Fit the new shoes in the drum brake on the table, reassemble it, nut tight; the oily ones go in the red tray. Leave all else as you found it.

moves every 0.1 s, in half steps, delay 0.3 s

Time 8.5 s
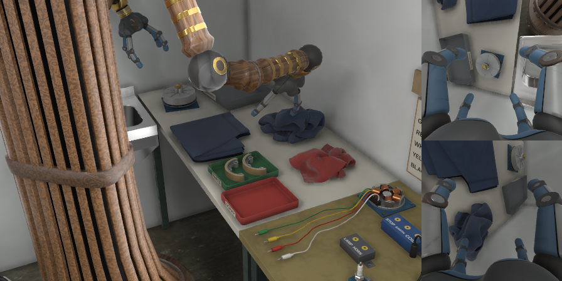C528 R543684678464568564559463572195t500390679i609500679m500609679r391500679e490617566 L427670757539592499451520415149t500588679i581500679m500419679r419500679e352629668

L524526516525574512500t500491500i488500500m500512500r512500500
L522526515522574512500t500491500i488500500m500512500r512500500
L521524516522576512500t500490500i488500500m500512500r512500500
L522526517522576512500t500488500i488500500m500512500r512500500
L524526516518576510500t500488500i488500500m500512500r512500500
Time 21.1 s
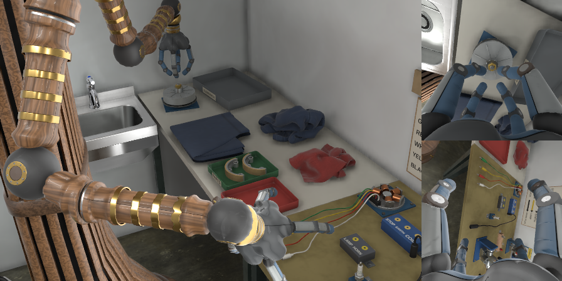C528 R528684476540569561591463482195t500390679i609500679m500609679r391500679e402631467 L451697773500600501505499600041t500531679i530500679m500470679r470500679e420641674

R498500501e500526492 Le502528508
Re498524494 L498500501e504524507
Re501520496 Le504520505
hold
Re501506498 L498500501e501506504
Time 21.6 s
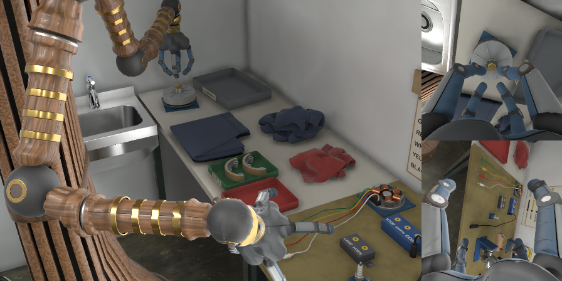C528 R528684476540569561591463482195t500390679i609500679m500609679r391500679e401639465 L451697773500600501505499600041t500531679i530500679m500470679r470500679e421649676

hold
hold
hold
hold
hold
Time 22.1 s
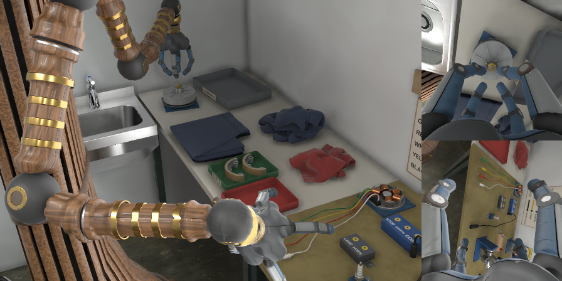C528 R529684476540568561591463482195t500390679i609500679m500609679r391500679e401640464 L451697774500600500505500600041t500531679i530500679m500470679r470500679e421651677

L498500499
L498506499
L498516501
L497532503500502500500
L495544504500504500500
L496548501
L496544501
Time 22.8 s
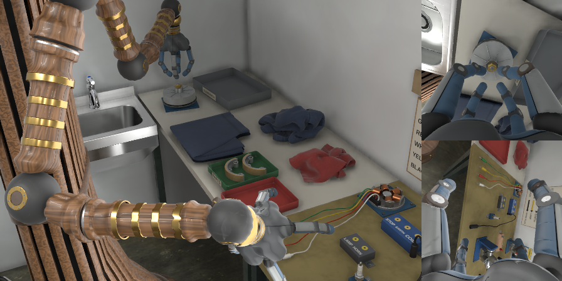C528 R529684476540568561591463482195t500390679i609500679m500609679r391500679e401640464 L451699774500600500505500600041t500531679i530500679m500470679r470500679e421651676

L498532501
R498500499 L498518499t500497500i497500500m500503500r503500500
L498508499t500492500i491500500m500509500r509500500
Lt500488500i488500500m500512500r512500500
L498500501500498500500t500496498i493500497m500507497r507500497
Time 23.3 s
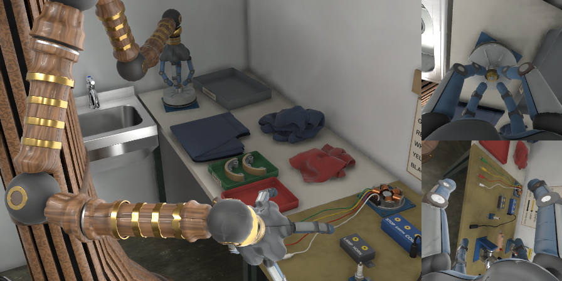C528 R528684476540568561591463482195t500390679i609500679m500609679r391500679e401640464 L450711774500600500507500600041t500530679i530500679m500470679r470500679e421652675

L500500500500496500500t500486493i480500489m500520489r520500489
L498500499500492500500t500499499i498500499m500502499r503500499
L498498501500486500500t500490496i484499493m500516493r516500492
L498502499500474500500t500482491i473499484m500527484r528500484
L498506499500462500500t500480488i469499480m499531480r532500480
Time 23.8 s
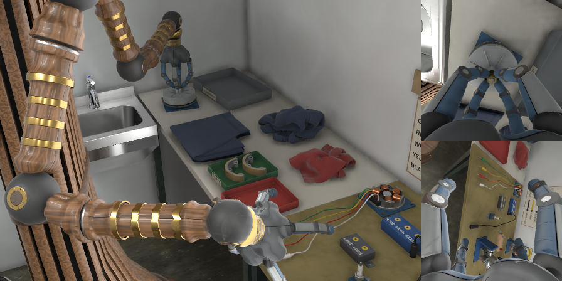C528 R528684476540568561591463482195t500390679i609500679m500609679r391500679e401640464 L450712774500600500504500600021t500520677i521501678m500479678r478500678e421652675

L498506499500446500500t500478487i466499477m499534477r535500477
L498508499500432500500t500479487i467499478m499533478r534500478
L498508499500416500500t500477485i464499475m499535475r536500475
L498508499500404500500t500478486i464499476m499535476
L498506499500400500500
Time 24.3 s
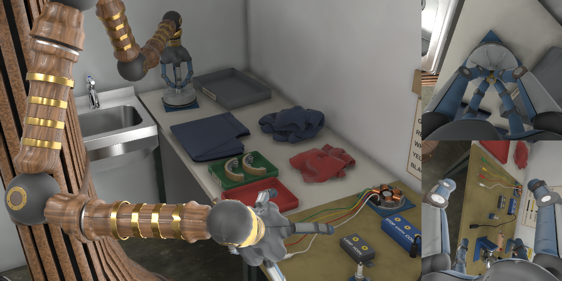C528 R528684475540568561591463482195t500390679i609500679m500609679r391500679e401640464 L450711774500600500462500593020t500519678i521501679m501479679r479500679e422652675

L498506501500400500500
L498504501500402500500
L498502499500402500500
L498502499501400502500
L498500501499400502500i465499476r535500476
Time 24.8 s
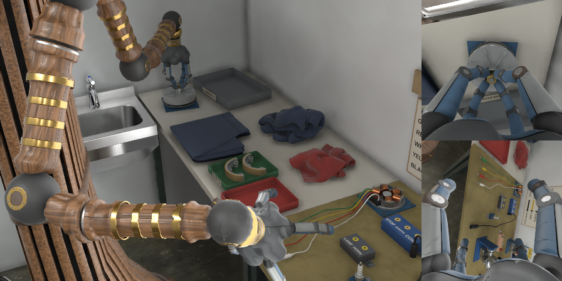C528 R528684476540568561591463482195t500390679i609500679m500609679r391500679e401640464 L450711774501600500403501526020t500519678i521501679m500479679r478500679e424652674

L498500501498402501500
L498500499500402500500
L498500499501402502500i466499477m500534477
L498500499501402502500
L498500501500402500500
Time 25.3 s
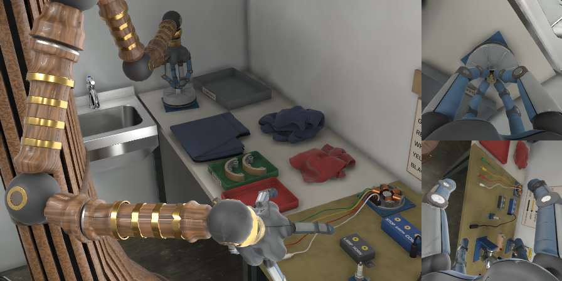C528 R528684476540568561591463482195t500390679i609500679m500609679r391500679e401640464 L450711774501600500417500445020t500519678i521501679m500479679r479500679e427651674

L498500501498402501500
L498500501498402501500
L498500499498404501500
L496498499500404500500
L498500499500402500500
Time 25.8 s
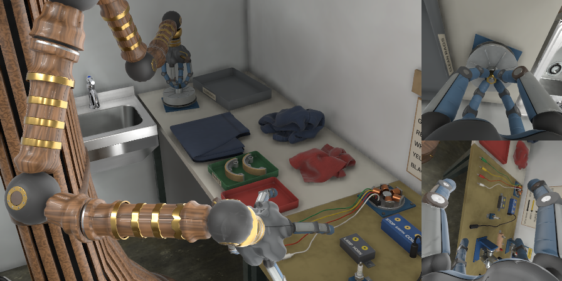C528 R528684476540568561591463482195t500390679i609500679m500609679r391500679e401640464 L450711774500600500496500400020t500519678i521501679m500479679r479500679e430651673

L498500499498402501500
L498498501498402501500
L496500499498402501500
L498500499499402498500
L498498499500402500500
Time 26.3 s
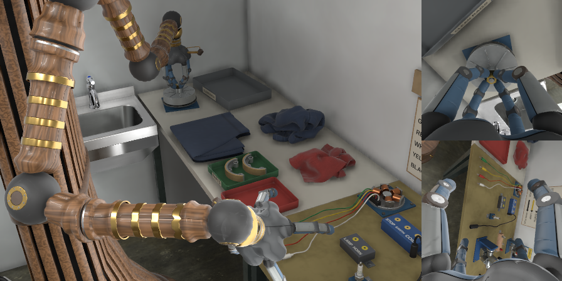C528 R528684476540568561591463482195t500390679i609500679m500609679r391500679e401640464 L450711774500600500578500437020t500519678i521501679m501479679r479500679e434650672

L498498499500402500500
L496500499499406498500
L498500499499436498500
hold
hold
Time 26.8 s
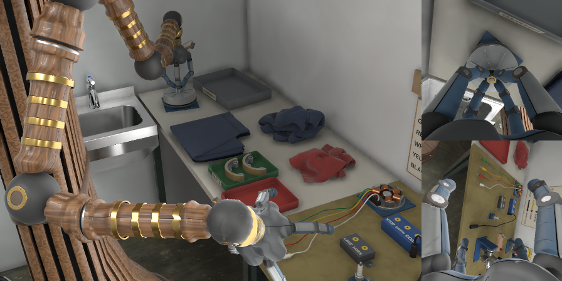C528 R528684476540568561591463482195t500390679i609500679m500609679r391500679e401640464 L450711774500600501597500526020t500519678i521501679m501479679r479500679e439649671

L496500499500500500500
hold
Lt500479487r535500477
Lt500484490i472499482m499527482r528500482
L498498499499500498500t500498497i490499493m499509493r510500493
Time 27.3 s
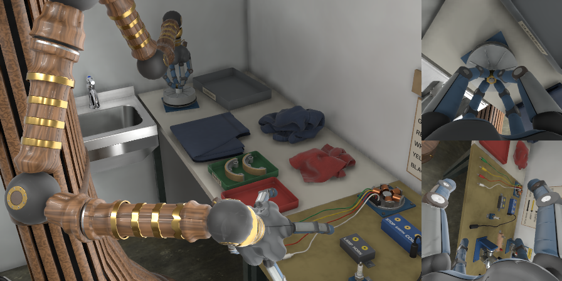C528 R528684476540568561591463482195t500390679i609500679m500609679r391500679e401640464 L450711774499600500590501544019t500519677i521501679m501480679r479500679e439649671

Lt500510501i506499499m499493499r494500499
L498498499499502498500t500512502i510499500m499489501r490500500
L498496501499510498500t500512502i511499501m499488502r489500501
L498496501500520500500t500505501m500493502r493500501
L498496501502548499500i502500500
L498498501502580499500t500499500r501500500
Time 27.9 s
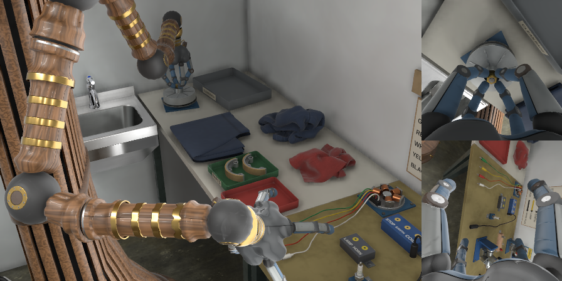C528 R528684476540568561591463482195t500390679i609500679m500609679r391500679e401640464 L450711774500600500590500543036t500529679i527500678m500473678r473500678e439649672

L498500499500596500500i499500500r501500500
L500500500500598500500m500501500
L498500501499598498500
L498498501499598498500
L498498499500598500500
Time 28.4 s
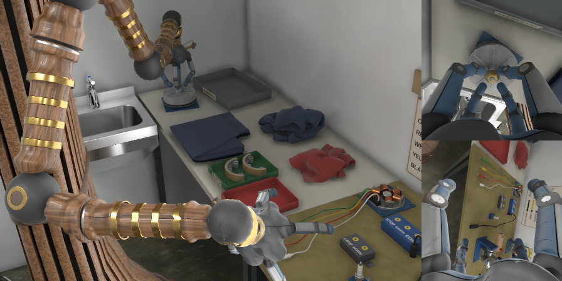C528 R528684476540568561591463482195t500390679i609500679m500609679r391500679e401640464 L450711774500600500598501480043t500531679i531500679m500469679r469500679e435650672

L498500499500598500500
L498500501500598500500
L498498501500598500500
L499498498500598500500
L498500499500598500500
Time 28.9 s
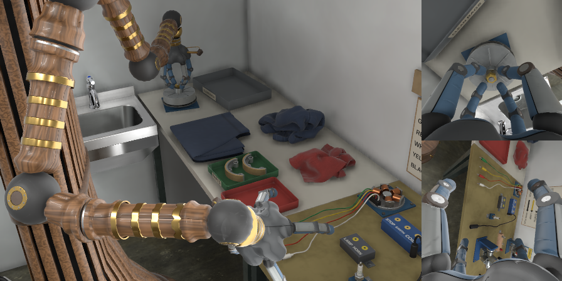C528 R528684476540568561591463482195t500390679i609500679m500609679r391500679e401640464 L450711774500600500542500409042t500531679i531500679m500469679r469500679e431651673

L498500501500598500500
L498500501499598498500
L498500501499596498500
L498498501500594500500
L499498498500594500500
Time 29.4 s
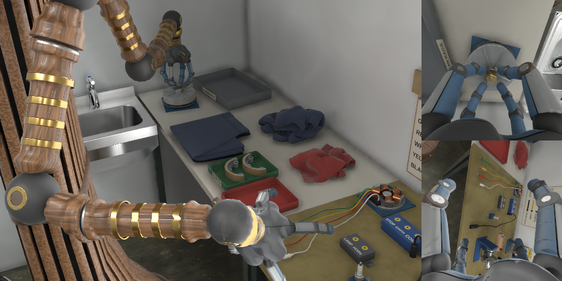C528 R528684476540568561591463482195t500390679i609500679m500609679r391500679e401640464 L450711774500600500450500413042t500531679i531500679m500469679r469500679e428651673

L498500499500594500500
L498500501500594500500
L498498501500594500500
L498498501500594500500
L498498499502594499500
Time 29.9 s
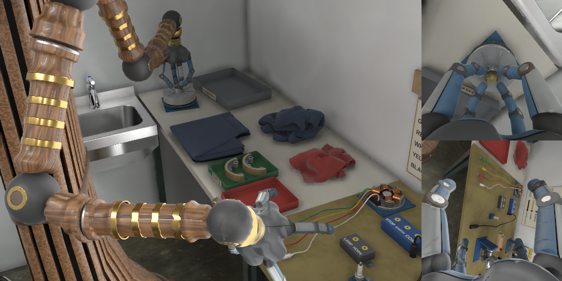C528 R528684476540568561591463482195t500390679i609500679m500609679r391500679e401640464 L450711774500600500401500486042t500531679i531500679m500469679r469500679e425651674

L498500499502594499500
L498500499500594500500
L499500498500594500500
L498498501500594500500
L498498501500592500500t500498500i499500500m500502500r501500500
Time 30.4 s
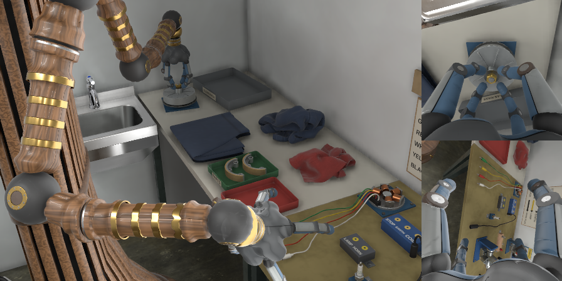C528 R528684476540568561591463482195t500390679i609500679m500609679r391500679e401640464 L450711774500600500428500569042t500531679i531500679m500469679r469500679e423652675

L498500499499574498500t500492500i493500500m500508500r507500500
L499500498499550498500t500488500i488500500m500513500r511500500
L498498501500524500500t500489500i488500500m500508500r512500500
L498498501500504500500t500493497i490500496m500511495r510500496
L498500499500480500500t500486491i479500487m500522486r522500487
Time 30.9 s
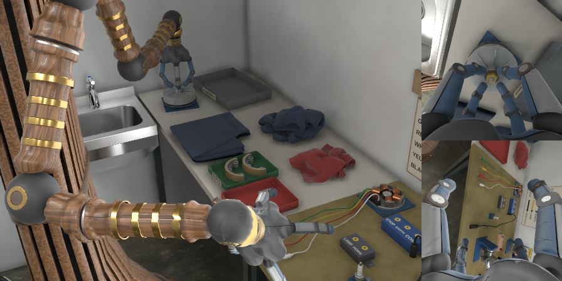C528 R528684476540568561591463482195t500390679i609500679m500609679r391500679e401640464 L450711774500600500499500600034t500527679i528500679m500473680r472500679e421652675

L498500499500456500500t500485491i479500487m500523486r523500486
L498498499500432500500t500489494i483499490m500517491r518500490
L498498499500414500500t500484490i476498485m500524485r525501484
L498498499500408500500t500480487i470498480m500530480r532501479
L498500499501406502500t500477486i467498478m500533477r535501476
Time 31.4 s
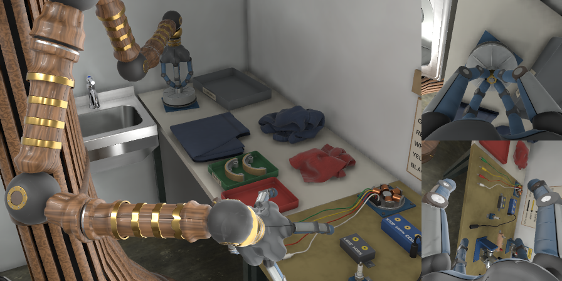C528 R528684476540568561591463482195t500390679i609500679m500609679r391500679e401640464 L450711774500600500475500597018t500519678i520501678m500481678r479499678e422652675

L498498499499404502500t500477485i467498477m500535476r536501475
L498498499498406501500
L498500501498406501500r536502474
L498498501498404501500m500534476
L498498499498404501500t500478486r536502475
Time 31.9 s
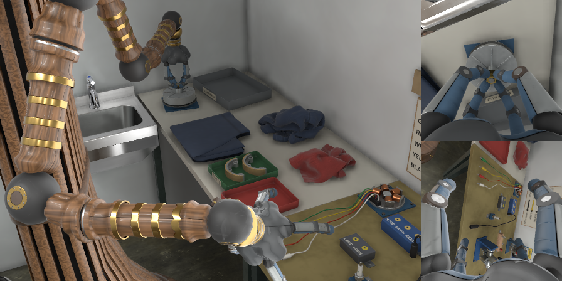C528 R528684476540568561591463482195t500390679i609500679m500609679r391500679e401640464 L450711774500600500413500549017t500518677i519501677m500481678r479499678e424652674

L498498501498406501500
L498498501498406501500
L498498501500406500500i468497478r534503476
L498498501500406500500
L496498501500406500500
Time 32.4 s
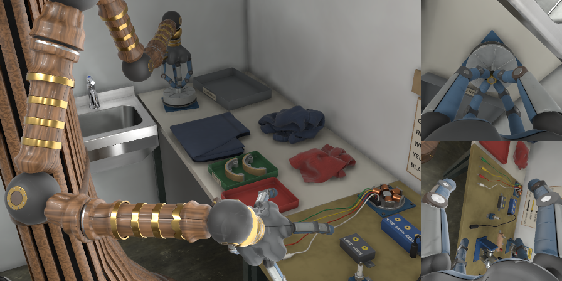C528 R528684476540568561591463482195t500390679i609500679m500609679r391500679e401640464 L450711774500600500412500453017t500518677i519501677m499481678r480499678e427651674

L496498501498404501500
L496498501498402501500
L498498499500400500500
L498498499500400500500
L496498499500402500500
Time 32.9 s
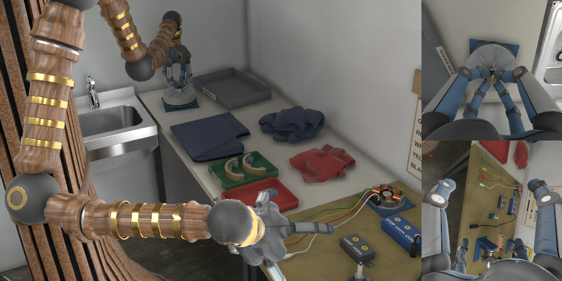C528 R528684476540568561591463482195t500390679i609500679m500609679r391500679e401640464 L451711774500600500474500403017t500518677i519501677m499481678r480499678e430651673

L496498499500402500500
L496498499500402500500
L496498499500402500500
L496498499500400500500e508498500
L498498499500400500500
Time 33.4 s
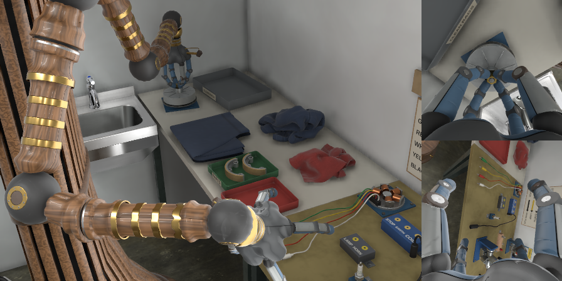C528 R529684476540568561591463482195t500390679i609500679m500609679r391500679e401640464 L451711774500600500564500423017t500518677i519501677m499481678r480499678e433650672

L498498499500402500500m502533477r534504476
L498498499500402500500
L498498499500404500500
L498498499500436500500
L498498499500476500500
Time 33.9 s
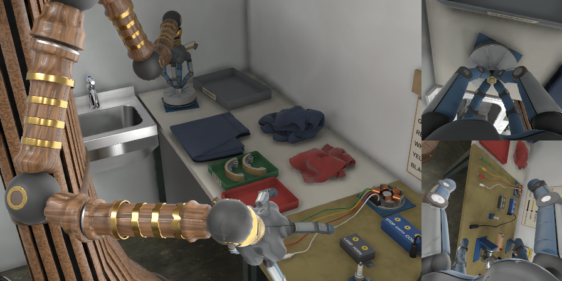C528 R528684476540568561591463482195t500390679i609500679m500609679r391500679e401640464 L450711775500600500600500507017t500519677i519501677m499482678r480500678e437650672

hold
L498498499500500500500
hold
Lt500480488i473497482m502529482r530503480
Lt500492496i488498494m501513494r514502493
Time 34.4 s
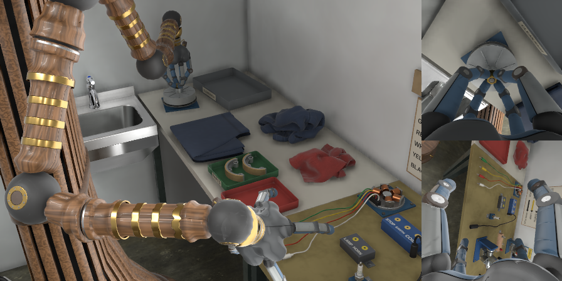C528 R528684476540568561591463482195t500390679i609500679m500609679r391500679e401640464 L450711775500600500590500544018t500519678i519501677m499481678r480500678e439649671

L498498499500500500500t500501500i501500500m500499500r500500501
Lr499500500
L498498499500502500500t500501499i501500499m500498499r499500499
L498498499500510500500t500501499i501500499m500498499r498500499
L499498498500520500500t500504499i504499499m500495499r496500499
L500496500500548500500t500509500i509499500m501491501r492500500
L498496501500580500500t500509501i508499501r493500501
L498498501500594500500t500505501
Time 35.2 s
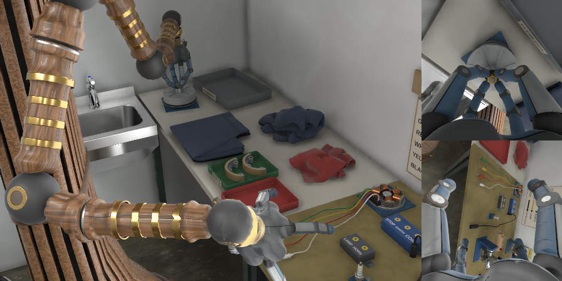C528 R528684476540568561591463482195t500390679i609500679m500609679r391500679e401640464 L450711774500600500593500537025t500523678i523501677m499478677r476500678e438649671

L498500501500598500500i502500501m500497501
L498500499499600498500i501500501
L498500499499598498500
L498500501500598500500
L498500501500598500500
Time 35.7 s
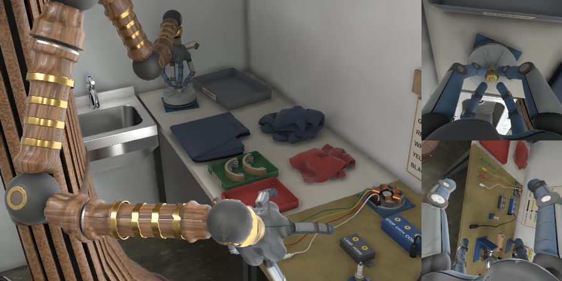C528 R528684476540568561591463482195t500390679i609500679m500609679r391500679e401640464 L450711774500600500589500454041t500531679i530500678m500470679r470500679e434650672

L498500501500598500500
L498498499499598498500
L498498499499598498500
L498500501500598500500
L500500500500600500500
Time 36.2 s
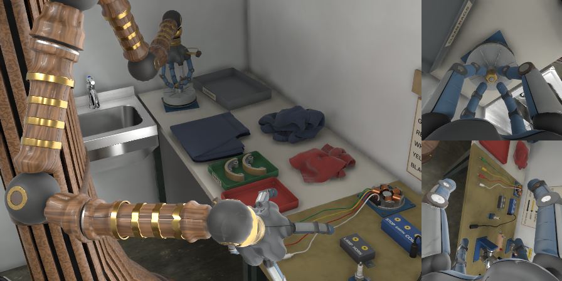C528 R528684476540568561591463482195t500390679i609500679m500609679r391500679e401640464 L450711774500600500514500401041t500531679i531500679m500470679r470500679e430651673

L499500498500598500500
L498498499500596500500
L498498501500594500500
L498498501500594500500
L498500501500594500500
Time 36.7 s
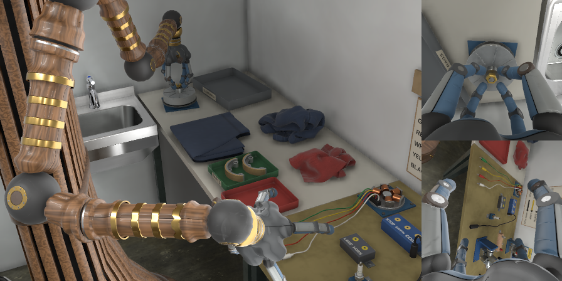C528 R528684476540568561591463482195t500390679i609500679m500609679r391500679e401640464 L450711774500600500428500430041t500531679i531500679m500470679r470500679e427651674

L498500501499594498500
L498500499499594498500
L498498499502594499500
L500498500502594499500
L500500500500594500500
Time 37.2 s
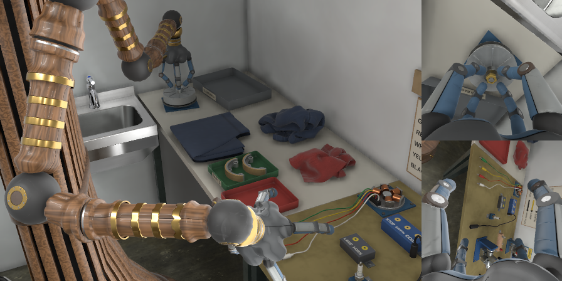C528 R528684476540568561591463482195t500390679i609500679m500609679r391500679e401640464 L450711774500600499401500514041t500531679i531500679m500470679r470500679e424651675

L498500499500594500500
L498498499500594500500
L498498499500594500500
L498500501500592500500t500499500i498500500m500502500r501500500
L498500501500574500500t500493500i493500500m500507500r507500500
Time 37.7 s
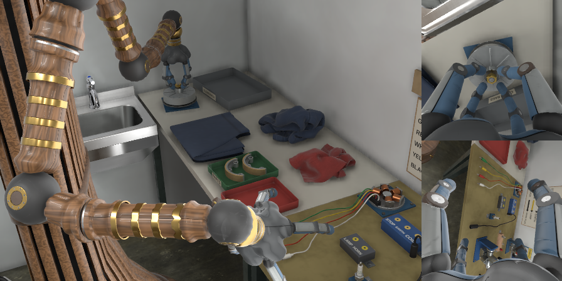C528 R528684476540568561591463482195t500390679i609500679m500609679r391500679e401640464 L450711774500600500442500581041t500531679i531500679m500470679r470500679e422652675

L498498501499550498500t500489500i488500500m500512500r511500500
L499498498501524498500t500489500i489500500m500511500r511500500
L498500499502502499500t500494497i490500495m500510495r509500495
L498500499500478500500t500487492i478500487m500522487r522500487
L498500499500456500500t500481487i470500479m500529480r530500480
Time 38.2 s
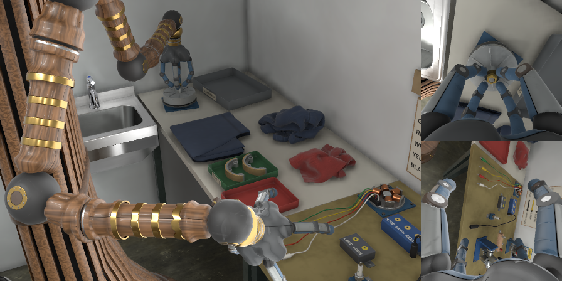C528 R528684476540568561591463482195t500390679i609500679m500609679r391500679e401640464 L450711774500600500506500600023t500521679i522500680m500479679r478500679e421652675

L498498501500434500500t500478486i467499477m501532478r533500478
L498498501500416500500t500475484i463499473m501536473r538501473
L498498501500408500500t500475483i462498472m501537472r538501472
L498498499500406500500r538502472
L498498499500404500500
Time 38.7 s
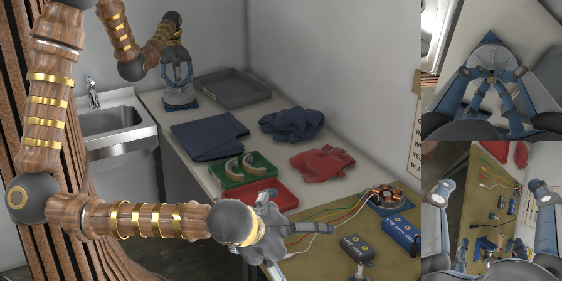C528 R528684476540568561591463482195t500390679i609500679m500609679r391500679e401640464 L450711774500600500459500591017t500519677i519501677m499482677r480499677e422652675

L498498501500404500500
L498498501498406501500
L498498501498406501500
L498498501500406500500
L498498499500406500500
